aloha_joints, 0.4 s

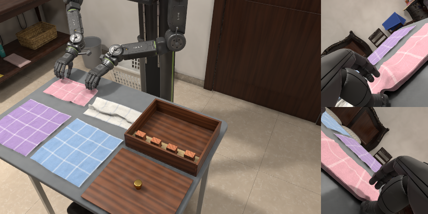R joints -6 48 -44 105 -54 -32 98, 431 -218 27, 50 8 -87, 85 14 50, 32, tips 12 16 104, 18 60 106, 3 61 106, -11 63 103, -24 65 92. L joints 0 6 -53 90 -59 -46 74, 430 -49 27, 49 -7 -87, -86 13 -50, 32, tips 13 -16 104, 18 -61 106, 3 -61 106, -11 -64 103, -25 -64 93. Torso joints 872. Base. Camera 1212 767 848, -65 -37 -66, -49 87 0
[-0.003, 0.107, -0.927, 1.576, -1.028, -0.810, 1.283, 0.40, 0.013, -0.016, 0.104, 0.018, -0.061, 0.106, 0.003, -0.061, 0.106, -0.011, -0.064, 0.103, -0.025, -0.064, 0.093, -0.109, 0.836, -0.764, 1.832, -0.941, -0.565, 1.706, 0.40, 0.012, 0.016, 0.104, 0.018, 0.060, 0.106, 0.003, 0.061, 0.106, -0.011, 0.063, 0.103, -0.024, 0.065, 0.092, 0.872, 0.000, 0.000, 0.000]

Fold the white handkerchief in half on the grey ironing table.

[0.000, 0.108, -0.920, 1.634, -0.917, -0.852, 1.174, 0.52, 0.013, -0.012, 0.105, 0.017, -0.066, 0.105, 0.003, -0.066, 0.105, -0.010, -0.067, 0.102, -0.024, -0.069, 0.092, -0.071, 0.886, -0.801, 1.893, -0.778, -0.608, 1.598, 0.52, 0.012, 0.012, 0.104, 0.018, 0.067, 0.105, 0.004, 0.066, 0.105, -0.010, 0.067, 0.102, -0.023, 0.067, 0.092, 0.872, 0.000, 0.000, 0.000]
